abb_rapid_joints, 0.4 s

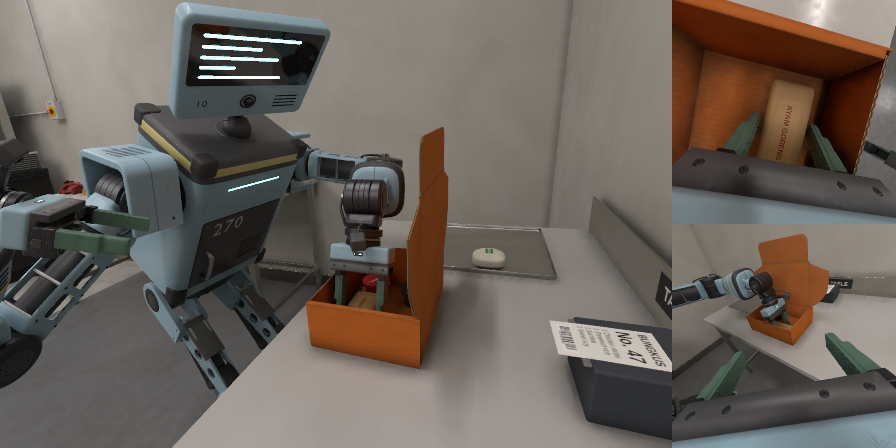R joints 22 47 66 133 -60 89 -21, 330 -379 242, 61 72 -34, 77 -63 4, 110. L joints 117 3 -85 79 -95 75 -5, 528 -114 29, 5 -31 -95, -98 -17 0, 65. Torso joints 313. Base. Camera 828 -599 376, -54 78 -30, 83 55 -8
T_ROB_R: MoveAbsJ [22.4,47.4,66.4,133.1,-59.7,88.7,-21.3], vmax, fine, tool0;
T_ROB_R: g_MoveTo 110.0;
T_ROB_L: MoveAbsJ [117.0,2.9,-85.3,78.7,-95.2,75.2,-4.7], vmax, fine, tool0;
T_ROB_L: g_MoveTo 65.3;
Set_torso [313.5];
Set_base [0.0,0.0,0.0];

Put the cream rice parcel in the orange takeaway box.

T_ROB_L: MoveAbsJ [120.0,2.7,-83.1,78.8,-92.8,78.1,-4.4], vmax, fine, tool0;
